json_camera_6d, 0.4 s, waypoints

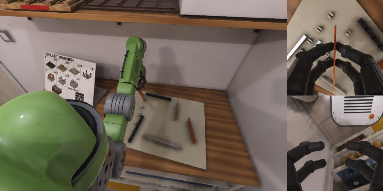R 237 644 533, 0 69 72, -78 -45 44, 34, tips 19 -25 130, 18 25 131, -18 25 131, -18 -25 130. L -35 -54 810, 0 70 72, 91 -30 30, 0, tips 19 6 146, 18 -8 146, -18 -8 146, -18 6 146. Base. Head 39 46. Camera 1599, 0 -70 -72
{"right": {"position": [0.237, 0.644, 0.533], "rotation": [-0.631, 0.560, -0.536, -0.776, -0.452, 0.441], "gripper": 0.034, "thumb": [0.019, -0.025, 0.130], "index": [0.018, 0.025, 0.131], "middle": [-0.018, 0.025, 0.131], "ring": [-0.018, -0.025, 0.130]}, "left": {"position": [-0.035, -0.054, 0.810], "rotation": [-0.421, -0.651, 0.632, 0.907, -0.300, 0.295], "gripper": 0.000, "thumb": [0.019, 0.006, 0.146], "index": [0.018, -0.008, 0.146], "middle": [-0.018, -0.008, 0.146], "ring": [-0.018, 0.006, 0.146]}, "base": [0.000, 0.000, 0.000], "head": [0.684, 0.800]}

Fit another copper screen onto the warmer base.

{"right": {"position": [0.237, 0.645, 0.533], "rotation": [-0.631, 0.561, -0.536, -0.776, -0.452, 0.440], "gripper": 0.034, "thumb": [0.019, -0.025, 0.130], "index": [0.018, 0.025, 0.131], "middle": [-0.018, 0.025, 0.131], "ring": [-0.018, -0.025, 0.130]}, "left": {"position": [-0.187, -0.055, 0.811], "rotation": [-0.674, -0.532, 0.513, 0.739, -0.473, 0.479], "gripper": 0.000, "thumb": [0.019, -0.005, 0.141], "index": [0.018, 0.009, 0.139], "middle": [-0.018, 0.008, 0.139], "ring": [-0.018, -0.009, 0.139]}, "base": [0.000, 0.000, 0.001], "head": [0.682, 0.800]}
